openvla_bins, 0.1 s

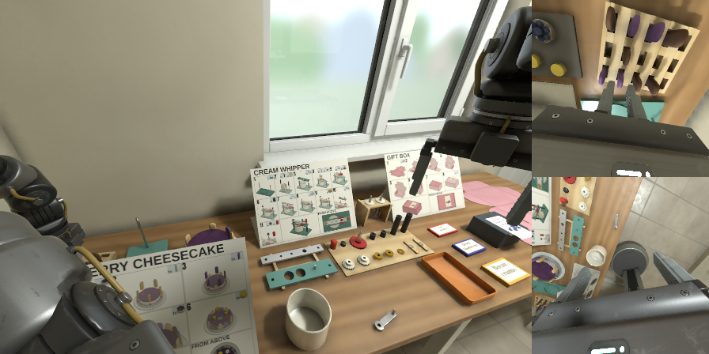R 306 36 332, 0 88 47, 77 30 -57, 110. L -548 261 607, 0 88 48, -12 -47 87, 22. Base. Camera 1357, 0 -88 -47

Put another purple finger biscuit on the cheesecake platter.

128 128 128 128 128 128 255 128 134 131 128 128 128 50 128 128 128
